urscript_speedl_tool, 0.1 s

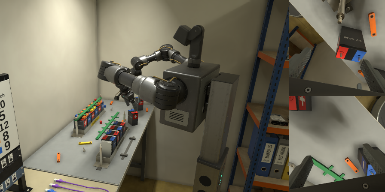R -47 603 1617, 0 100 -1, 67 0 -74, 98. L -60 593 1432, 33 92 20, -55 1 84, 98. Base. Camera 749, 2 33 94, 100 -5 0

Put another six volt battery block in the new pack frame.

speedl(in_tool([0.204, -0.167, 0.002, -0.02, -0.01, 0.55]), a=5) # right
rq_move(28) # right
speedl(in_tool([-0.063, 0.071, 0.059, -0.02, -0.13, -0.03]), a=5) # left
rq_move(28) # left
set_base([0.000, 0.000, 0.00])
